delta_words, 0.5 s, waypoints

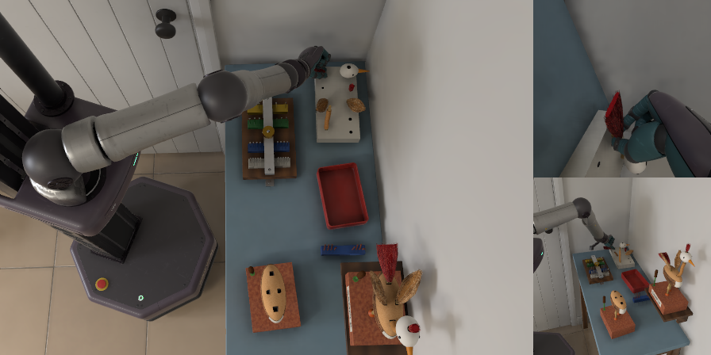R 163 1334 761, 66 75 0, -1 1 100, 0, tips 15 38 124, 16 56 125, 7 43 70, -10 40 62, -21 40 56. Base. Camera 2178, 0 95 31, 100 0 0

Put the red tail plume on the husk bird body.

R up 35 near 1 tipaway 0 open 1t501506498i501495498m500501497r500501497l500501497 B500500500
